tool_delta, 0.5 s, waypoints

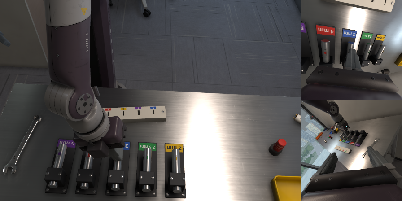R -358 458 454, 74 39 -55, -67 38 -64, 94. L -50 584 276, 31 95 0, 95 -31 -3, 0. Camera 1443, 4 80 60, 100 -5 0

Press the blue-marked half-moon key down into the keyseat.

R499499499 L502496516500500500500
